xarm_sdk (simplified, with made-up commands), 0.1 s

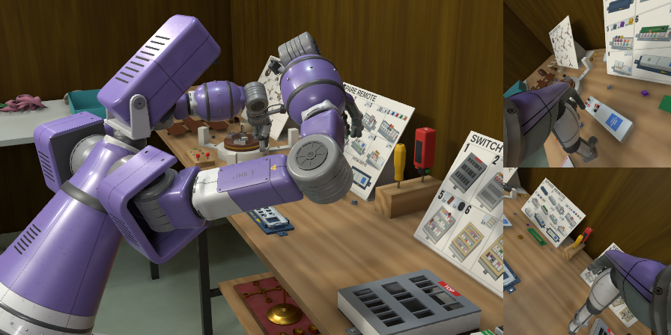R 496 -225 310, 0 0 -100, 100 0 0, 96, tips 15 -12 123, 21 106 124, 4 106 125, -13 107 122. L 716 287 108, 0 0 -100, -69 -73 0, 39, tips 15 -10 116, 15 -84 116, 6 -43 74, -10 -40 66. Base. Camera -413 -1137 696, 57 75 -34, 79 -61 -3
right.set_servo_cartesian([496.3, -225.3, 309.6, -180.0, 0.0, 90.0])
right.set_gripper_position(850)
right.move_thumb(14.9, -12.0, 123.1)
right.move_index(21.1, 105.6, 124.2)
right.move_middle(4.0, 106.3, 125.3)
right.move_ring(-12.5, 106.7, 121.6)
left.set_servo_cartesian([716.1, 287.3, 107.6, -179.8, -0.1, -43.4])
left.set_gripper_position(346)
left.move_thumb(14.8, -9.6, 115.7)
left.move_index(15.4, -84.1, 116.2)
left.move_middle(6.1, -43.3, 74.3)
left.move_ring(-9.9, -40.0, 66.1)
base.move(0.0, 0.0, 0.0)

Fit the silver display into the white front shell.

right.set_servo_cartesian([496.5, -225.8, 309.4, -180.0, 0.0, 89.9])
left.set_servo_cartesian([716.3, 286.8, 107.6, -179.8, 0.0, -43.4])
left.set_gripper_position(347)
left.move_thumb(15.2, -9.9, 115.5)
left.move_index(15.4, -83.8, 116.2)
left.move_middle(6.1, -43.3, 74.4)
left.move_ring(-9.8, -40.0, 65.6)
base.move(6.3, -33.5, 4.2)
